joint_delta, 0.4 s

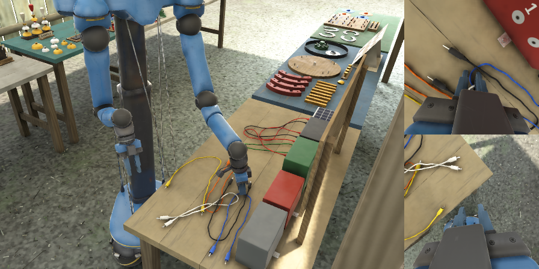R joints 1 -11 131 0 -96 -1, 430 -220 144, 40 0 -91, 0 -100 0, 30. L joints -7 33 53 -10 -83 74, 635 188 26, 7 16 -98, 91 -41 0, 18. Torso joints 773. Base. Camera 1483 -547 1079, -70 43 -57, 50 86 4

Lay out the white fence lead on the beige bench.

L500506476500518503500 B500500500
